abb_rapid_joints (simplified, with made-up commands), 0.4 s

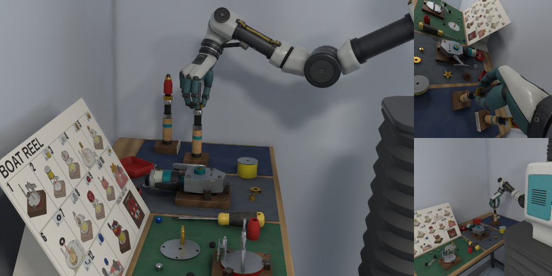R joints 52 12 63 42 -97 -58, 620 -237 981, 0 0 -100, 48 88 0, 23, tips 15 27 124, 24 64 126, 6 65 125, -10 40 66, -21 39 59. Torso joints 396. Base. Camera 368 1145 1334, 15 -94 -31, -98 -17 4
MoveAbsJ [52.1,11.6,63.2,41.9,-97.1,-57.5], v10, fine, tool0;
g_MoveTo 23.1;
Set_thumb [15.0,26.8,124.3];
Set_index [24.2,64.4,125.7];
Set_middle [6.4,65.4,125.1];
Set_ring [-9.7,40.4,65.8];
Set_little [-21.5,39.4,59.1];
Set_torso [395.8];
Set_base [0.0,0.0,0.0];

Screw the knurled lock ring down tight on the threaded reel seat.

MoveAbsJ [39.6,4.5,83.3,12.4,-86.0,-11.8], v300, fine, tool0;
g_MoveTo 5.5;
Set_thumb [16.5,41.5,121.0];
Set_index [23.0,58.1,123.4];
Set_middle [5.5,56.8,122.3];
Set_ring [-9.6,40.4,60.9];
Set_little [-21.0,39.4,56.1];
Set_base [-0.1,0.0,0.0];
